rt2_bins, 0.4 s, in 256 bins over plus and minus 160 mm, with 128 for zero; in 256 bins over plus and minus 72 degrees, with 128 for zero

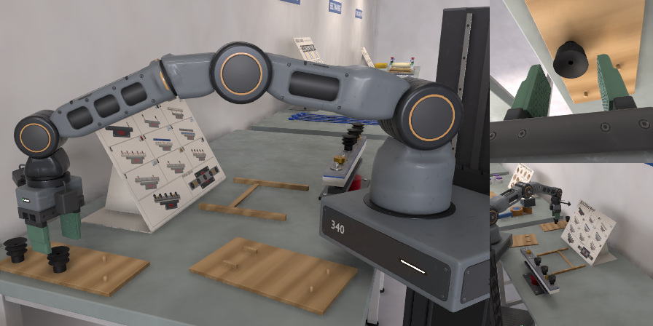R 628 -269 71, -1 0 -100, -84 -54 1, 54. Base. Camera 711 551 416, -47 -84 -27, -87 49 0

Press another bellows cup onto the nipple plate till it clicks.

0 128 128 122 128 128 128 109 128 128 128
